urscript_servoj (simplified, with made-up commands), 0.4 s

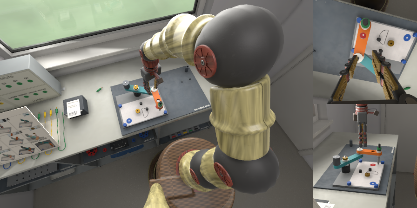R joints -20 1 31 103 0 44 -9, 484 164 178, 0 0 -100, -48 88 0, 43. Torso joints 255. Camera 38 186 876, 44 -5 -90, -10 -99 0
servoj([-0.3466, 0.0235, 0.5453, 1.8051, -0.0003, 0.7632, -0.1521])
rq_move(173)
set_torso([0.255])

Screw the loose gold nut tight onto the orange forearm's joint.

servoj([-0.5387, -0.0106, 0.5560, 1.8450, 0.0032, 0.7456, -0.2882])
rq_move(172)
